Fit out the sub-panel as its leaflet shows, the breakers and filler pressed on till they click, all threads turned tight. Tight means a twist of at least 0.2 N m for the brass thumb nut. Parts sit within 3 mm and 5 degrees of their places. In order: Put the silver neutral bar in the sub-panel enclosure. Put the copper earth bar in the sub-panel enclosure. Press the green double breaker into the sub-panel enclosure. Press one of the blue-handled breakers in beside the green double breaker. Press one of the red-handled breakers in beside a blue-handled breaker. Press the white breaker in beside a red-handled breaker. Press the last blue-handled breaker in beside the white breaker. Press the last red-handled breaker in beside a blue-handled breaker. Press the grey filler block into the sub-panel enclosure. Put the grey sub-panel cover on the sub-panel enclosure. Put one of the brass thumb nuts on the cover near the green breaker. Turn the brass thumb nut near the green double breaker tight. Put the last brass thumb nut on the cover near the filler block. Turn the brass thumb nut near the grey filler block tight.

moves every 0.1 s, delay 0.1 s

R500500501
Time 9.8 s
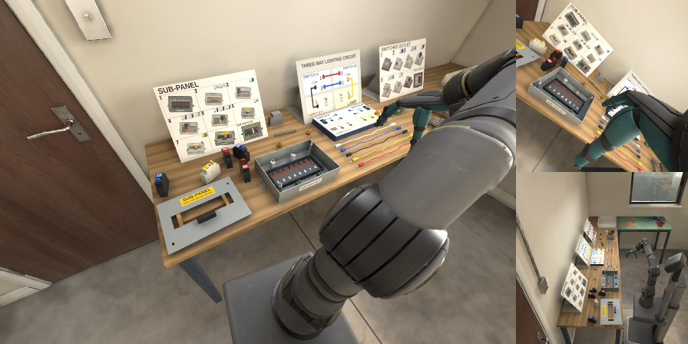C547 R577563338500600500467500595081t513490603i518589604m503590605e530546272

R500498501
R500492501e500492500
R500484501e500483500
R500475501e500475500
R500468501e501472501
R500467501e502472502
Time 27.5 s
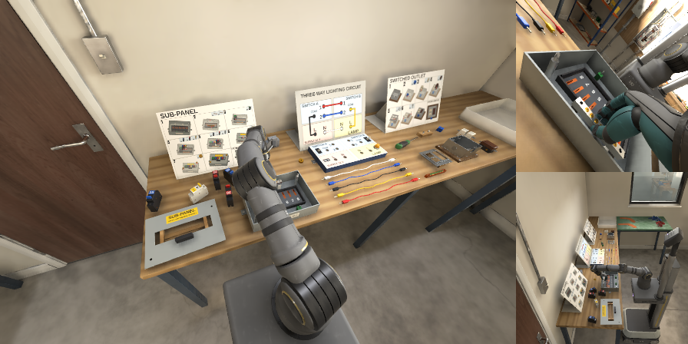C547 R513656379500600502543502410007t513531604i518550606m504549605e499587326

R500500499504500502500t500504499i500496499m500498499
R500501498506500503500t500499500i500501500m500501500
R501502498507500503500t500499500i500501500m500501500
R501503498507500503500t500499500i500502500m500502500
R501503498506500503500t500499500m500502500
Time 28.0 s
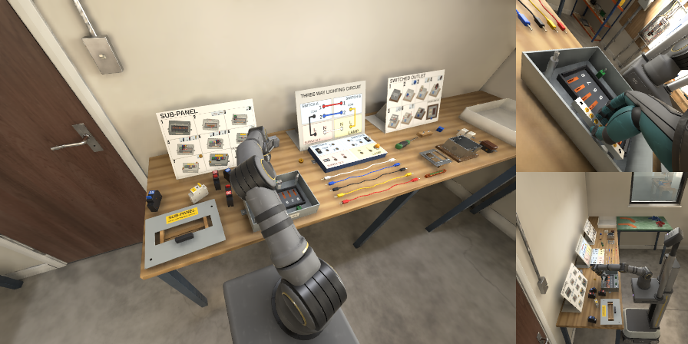C547 R513657379497600509543509410010t514529604i518552606m504550605e498583323

R501502498504500502500
hold
R500500500t500500499
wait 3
R500499500t499499500i500502500m500501500
R500497501
R500494501t499498500
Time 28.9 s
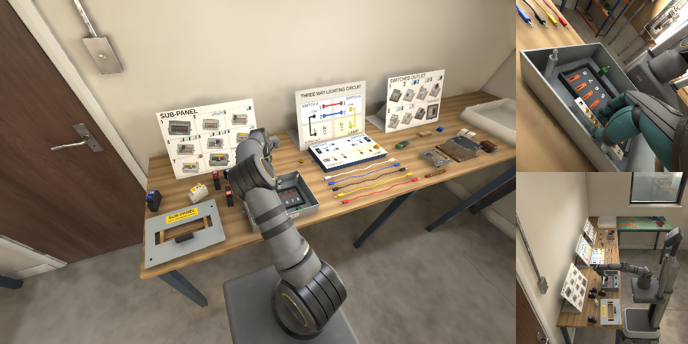C547 R513657378495599514543515411013t514527604i518553606m504552605e497580321

R500489500501499501500
R501478500503500502500
R501466499506500503500
R502453499509500504500i500499499
R502447498510500505500
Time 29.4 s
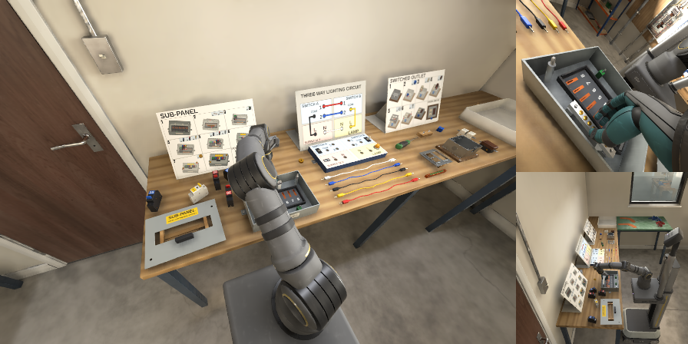C547 R513651378493598517543518411016t513526604i518555606m504553605e498576318

R501452498509500504500m500501500
R501463499507500503500
R501478500504500502500
hold
hold
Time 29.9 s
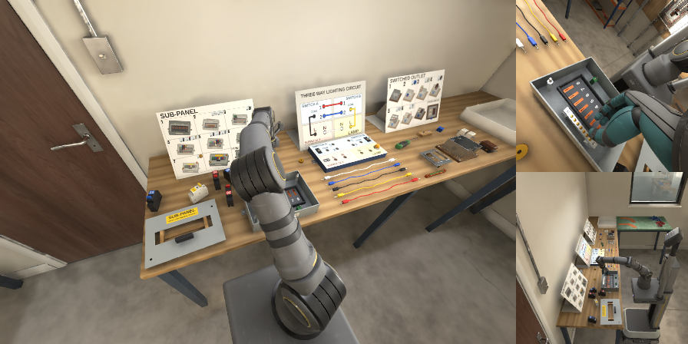C547 R513634378488595528541531414016t513526604i518554605m504554605e501565310

hold
hold
B500498500
B500491500
R501500500 B500481500
B500470500
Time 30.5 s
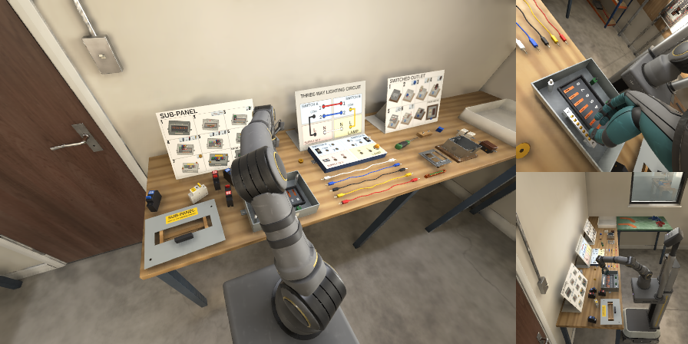C547 R513633378488595529541531414016t513526604i518554605m504554605e502565310

B500460500
B501452500
B501445500
B500439501
B500434501
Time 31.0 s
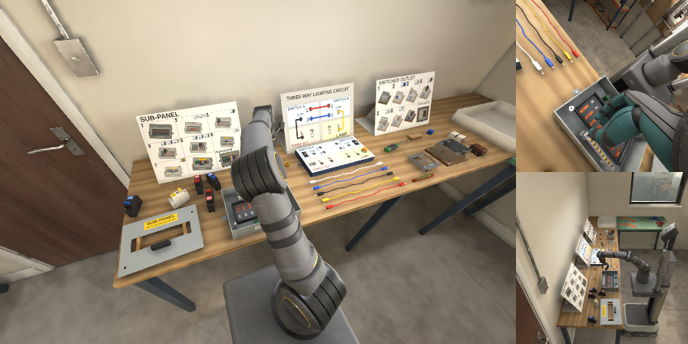C547 R513633378488595529541531414016t513526604i518554605m504554605e502565310

B500431500
B501430500
B501430500
B501432500
B500435500
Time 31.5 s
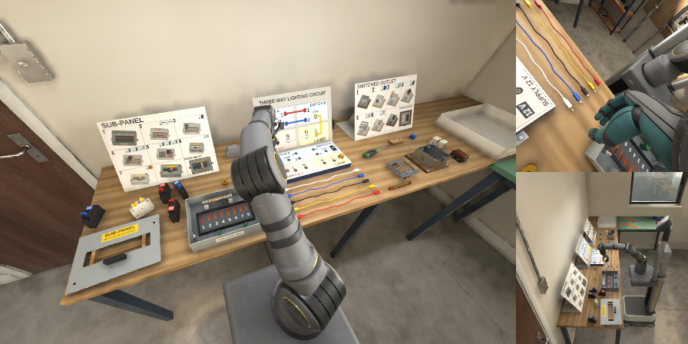C547 R513633378488595528541531414016t513526604i518554605m504554605e501565310

B500441501
B500447501
B501455500
B501463500
B500473500
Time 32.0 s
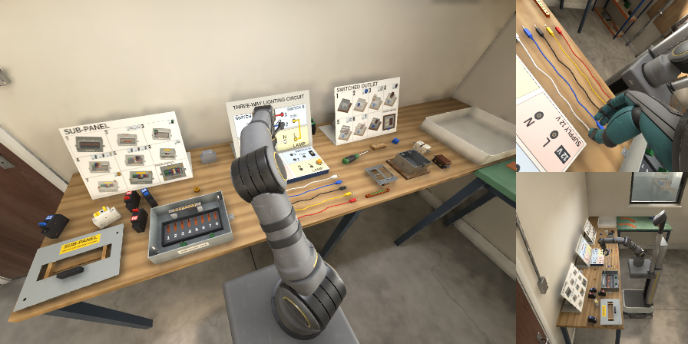C547 R513633378488595528541531414016t513526604i518554605m504554605e501565310

B500484500
hold
hold
hold
hold
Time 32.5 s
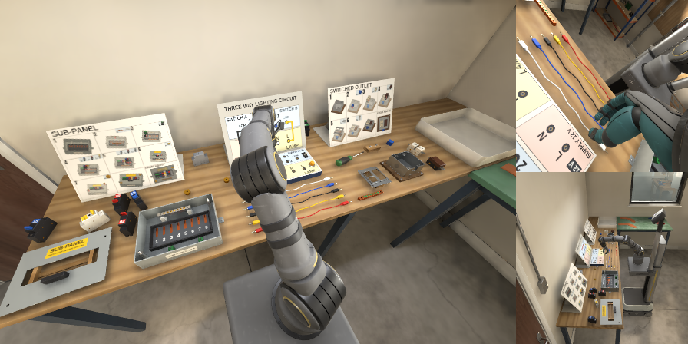C547 R513633378488595528541531414016t513526604i518554605m504554605e501565310

hold
hold
R502500500500499500500t500498501i500501500m500501500
R510500500499492500500t500497501i500502500m500502500
R521500500499483500500i500502500
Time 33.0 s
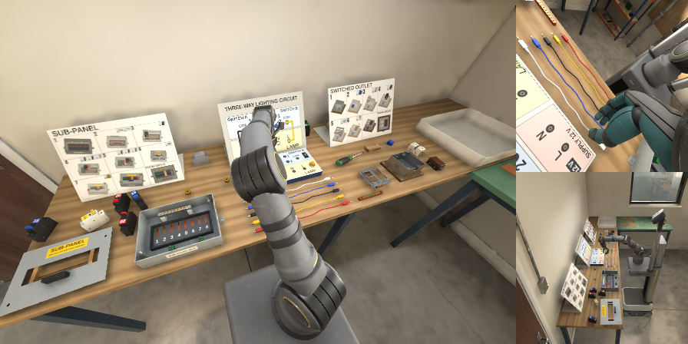C547 R513633378488595528542531415017t513525604i518554605m504554605e501565310

R537499499498469499500
R549499498498459498500
R558499498498451497500
R561500498498448497500
R561500498498447496500
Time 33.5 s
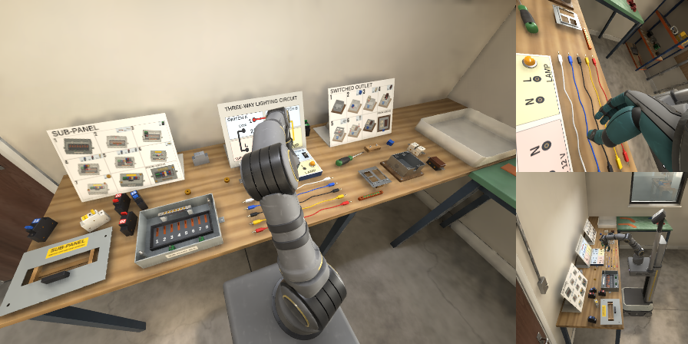C547 R527633378479596519573529439020t513523605i518556605m504556605e506561308

R561500498498447496500
R561499498499447496500
R560499498500447496500
R560499497501447496500
R560500497501447496500
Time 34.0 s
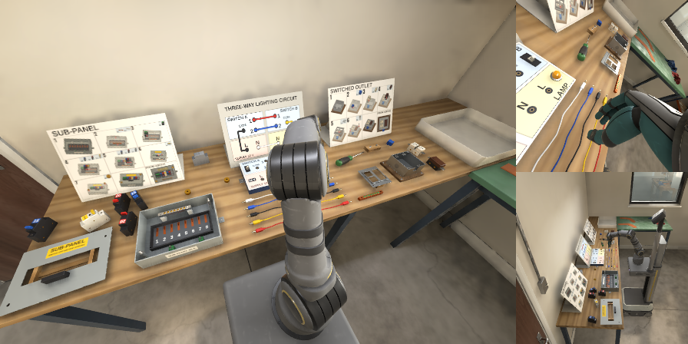C547 R554633376477597498596524512020t513523605i518556605m504556605e516554302

R560500497501447496500
R560500497502447496500
R560499497503447496500
R560499497504447497500
R561499496504447497500
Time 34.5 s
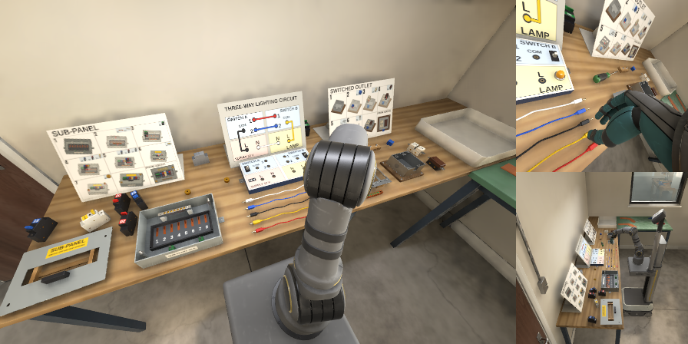C547 R579633375487598486563519576020t513523605i518556605m504556605e530551299

R561499496504446498500
R561499496505446498500
R561499496505447499500
R560500496505451500500
R557503496504456500500
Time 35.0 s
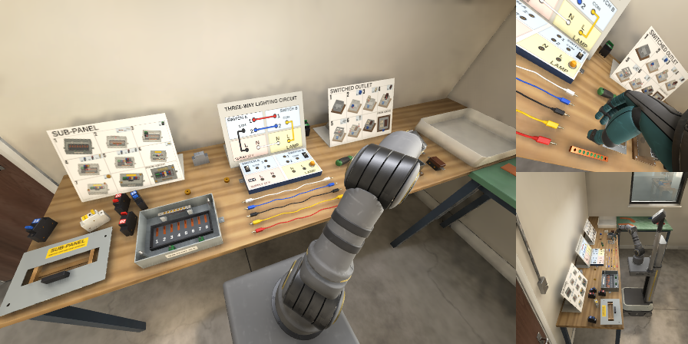C547 R603633374500599486495514599020t513523605i518556605m504556605e550558303

R548512495503469500500
R538522496502482500500
R523539498
R512552499
R504553500
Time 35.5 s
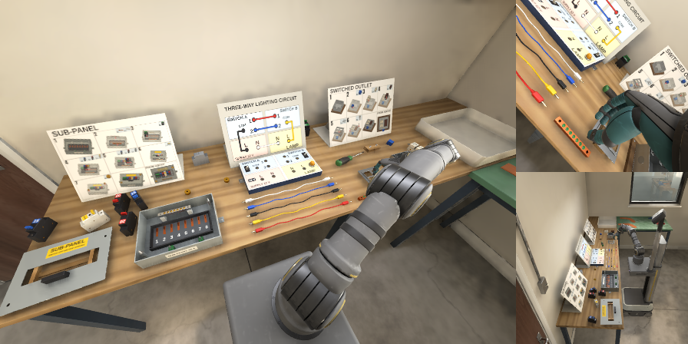C547 R620641372503599490461510591020t513523605i518556605m504556605e569575308

R501544500
R500527500
R499514500
hold
hold
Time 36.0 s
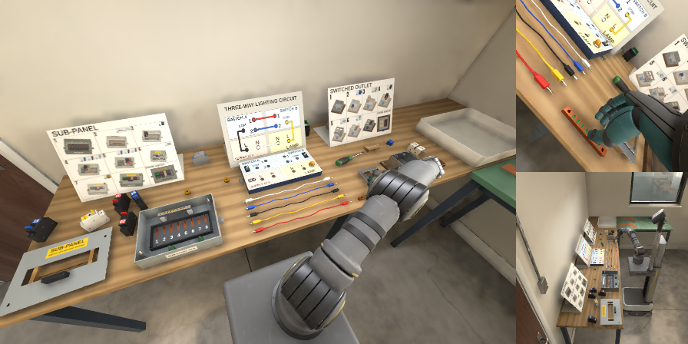C547 R621655372504599490461510592020t513523605i518556605m504556605e573581310

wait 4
R499499501
hold
hold
R501504500
R502510499
R502519499
R501524499
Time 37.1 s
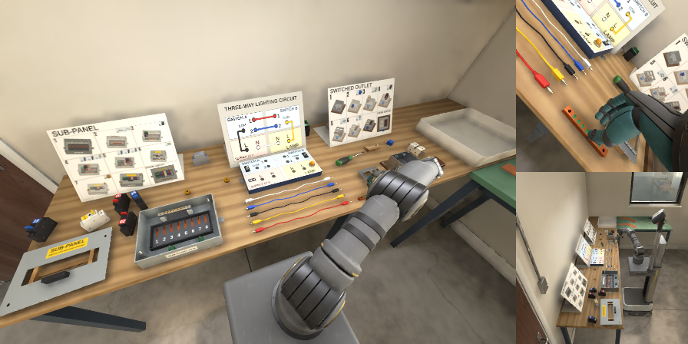C547 R621656372504599490461510592020t513523605i518556605m504556605e573581310

R500524500
R500520500
R500512500
R500506500500500499500
hold
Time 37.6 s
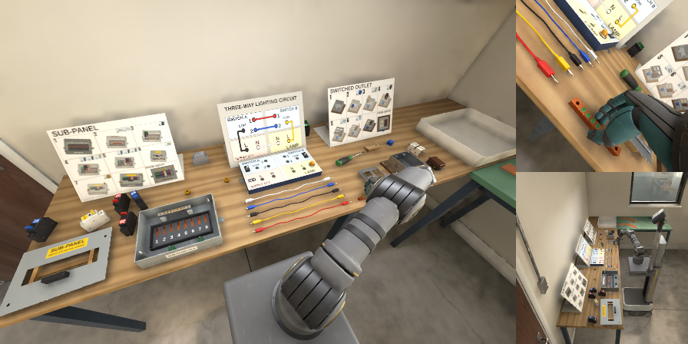C547 R622665372504599490461510592020t513523605i518556605m504556605e575586311

hold
hold
Rt500504500i500498500m500497500
Rt500506500i500496500m500495500
Rt500506500i500496500m500495500
Rt500506500i500495500m500495500
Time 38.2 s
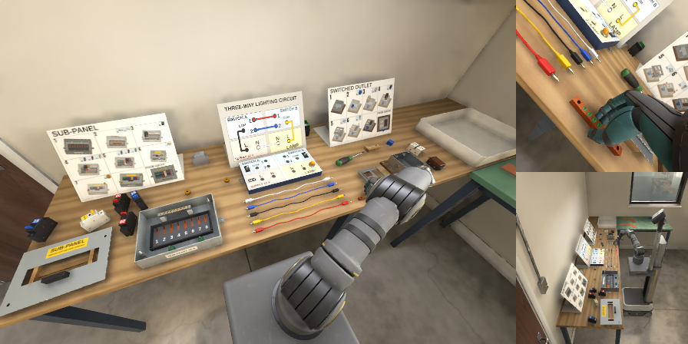C547 R622666372504599490461511592016t513526605i518554605m504554605e575585311

Rt500505500i500495500m500495500
Rt500502500i500499500m500499500
R499500500t500509497i500496498m500498498
Rt501517493i499491496m500496497
Rt502521491i499488495m500493497
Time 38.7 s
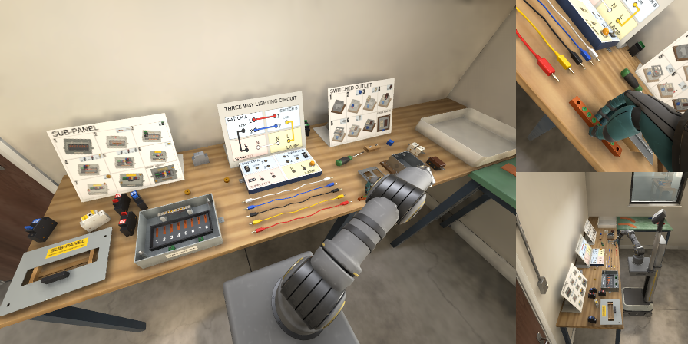C547 R622666372505599490461511592010t513528606i518551606m504550606e575585311

Rm500493497
Ri500487495m500492497
hold
hold
Rt503519492i499489496
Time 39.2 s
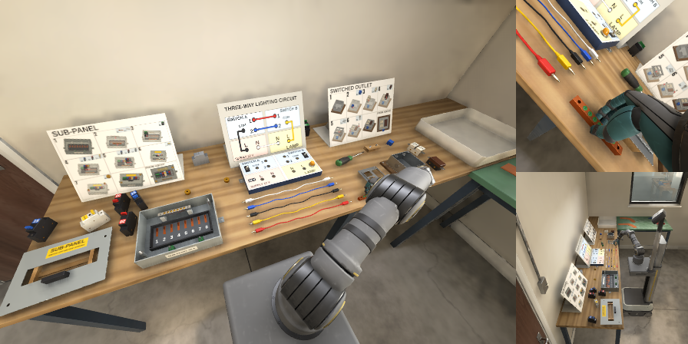C547 R622666372504599490461511592007t513531604i518551605m503550605e575585311

hold
Rt502519492
hold
Rt501519492
hold
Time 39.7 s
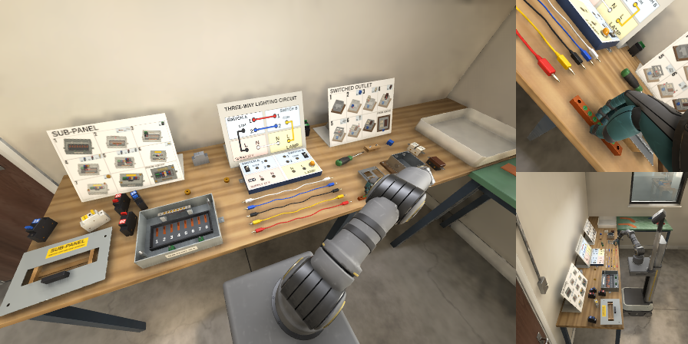C547 R622666372504599490461511592007t514531604i518551605m503550605e575585311

hold
hold
hold
R500492501
R500482501
R500465501
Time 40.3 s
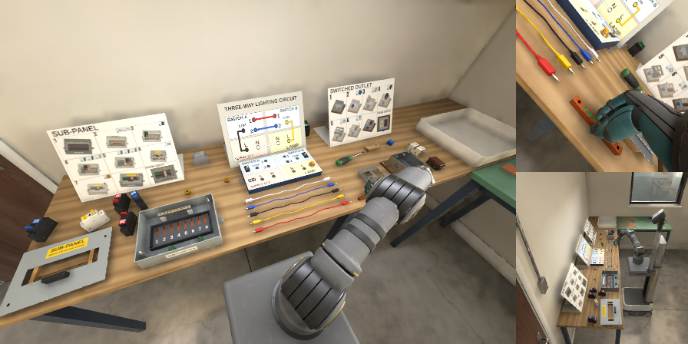C547 R621666372504599490461511592007t513531604i518551605m503550605e575585311

R499453500
R499443500
R499442500
R499450500
R499462500
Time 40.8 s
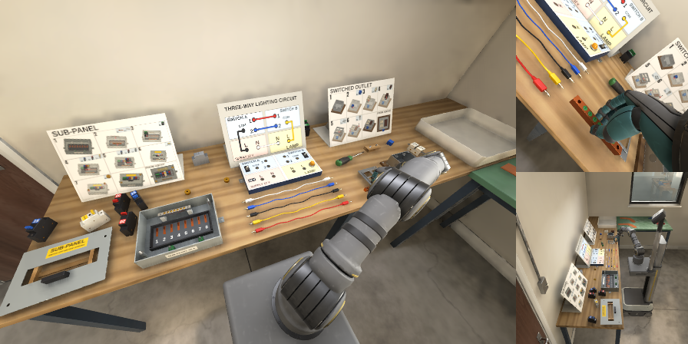C547 R622648372505599490461511592007t513531604i518551605m503550605e572578309

R499477500
hold
hold
hold
hold
